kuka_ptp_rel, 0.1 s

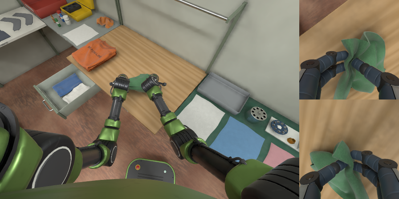R joints -33 23 71 -38 -54 -130, 646 56 931, 24 -2 -97, -97 8 -24, 2, tips 0 -9 143, 12 10 145, -12 10 145. L joints 0 6 96 -18 -50 -158, 616 257 930, 22 7 -97, 93 29 23, 4, tips 0 11 143, 12 -10 144, -12 -10 144. Torso joints 730. Base. Head 8 60. Camera 100 10 1719, 49 7 -87, 14 -99 0

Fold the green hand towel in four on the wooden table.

R: PTP_REL {A1 0.40, A2 -0.32, A3 2.64, A4 1.03, A5 -1.10, A6 -1.95}
R: GRIP(0.0)
L: PTP_REL {A1 -0.63, A2 0.30, A3 1.87, A4 -0.30, A5 -2.02, A6 0.03}
L: GRIP(0.0)
